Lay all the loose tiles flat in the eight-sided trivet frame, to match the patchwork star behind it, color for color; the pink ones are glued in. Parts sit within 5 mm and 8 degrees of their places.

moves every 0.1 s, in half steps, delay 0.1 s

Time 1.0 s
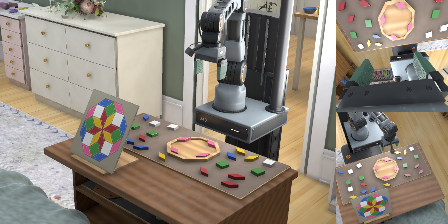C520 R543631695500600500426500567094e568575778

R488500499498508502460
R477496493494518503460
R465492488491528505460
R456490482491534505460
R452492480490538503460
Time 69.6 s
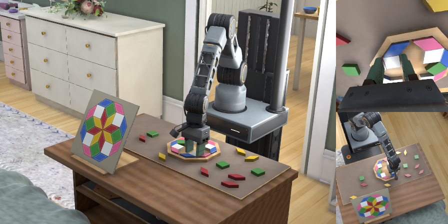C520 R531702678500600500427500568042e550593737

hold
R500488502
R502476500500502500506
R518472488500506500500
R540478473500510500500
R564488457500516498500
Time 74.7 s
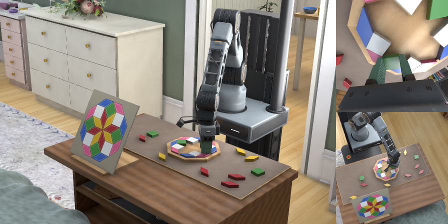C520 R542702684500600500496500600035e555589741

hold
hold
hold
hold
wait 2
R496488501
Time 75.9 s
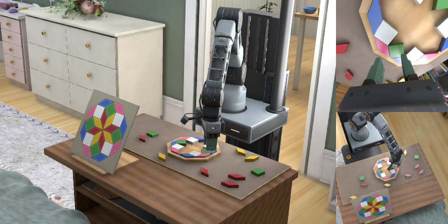C520 R548696678500600500486500599048e559588741

R569502444500474500500
R572502442500472498500
R571502444500472498500
R571502444498472500500
R571502444498472500500
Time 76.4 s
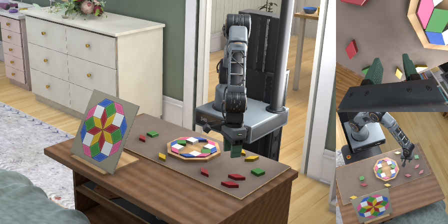C520 R568696663499600500462499592048e567593733

R569504444500474498500
R563514449500476498500
R554522458498478500500
R538524470498484500500
R522522483500490498500
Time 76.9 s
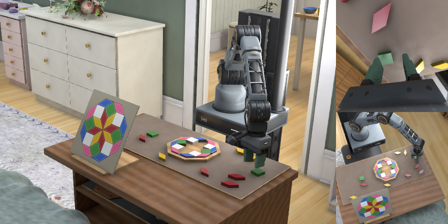C520 R584700650500600500443500582048e574602724

R509514493
hold
R498500502498500500500
hold
hold
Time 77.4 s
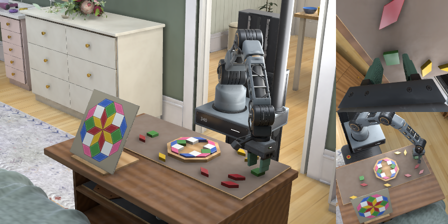C520 R586701649500600500442500581048e575604723

R498516502
R498526502500498500481
R500522502
R500510504
hold
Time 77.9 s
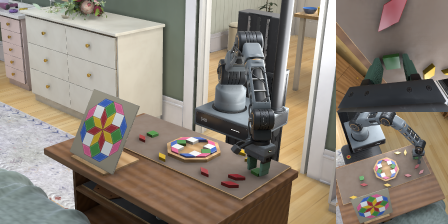C520 R586705649500600500441500581048e575606721

hold
R498500502
hold
hold
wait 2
R498480502
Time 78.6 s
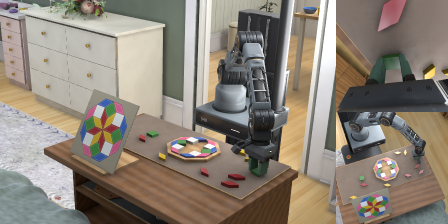C520 R586705649500600500441500581035e575606721

R495460505
R483454522500506500500
R469464540500512500500
R452480561500518500500
R440494575500522500500
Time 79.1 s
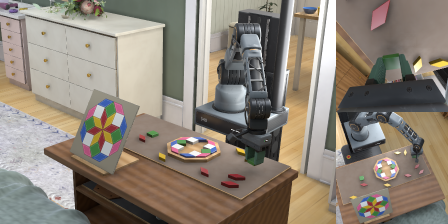C520 R580696656500600500448500585035e572596729

R433502582500524500500
R433502582502524500500
R436502581502524500500
R436502581500524500500
R435500583500522500500
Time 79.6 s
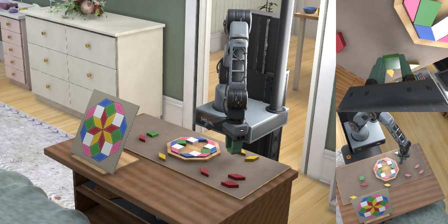C520 R563696677500600500468500595035e565587742

R433500582502524500500
R433502582502524500500
R436504581500524500500
R441508573500520500500
R448514562502518500500
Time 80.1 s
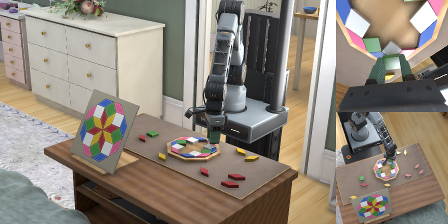C520 R546696698500600499489501599035e560581753

R462516546502514500500
R476514531500508500500
R486510514500504500500
hold
hold
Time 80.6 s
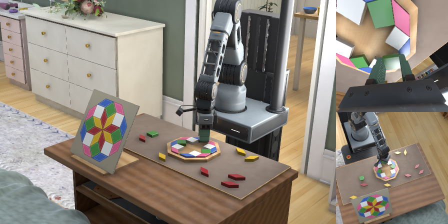C520 R541699705500600500496500600035e557581755

hold
R498504502
R496508501
R496512503
R496514501
R498514502
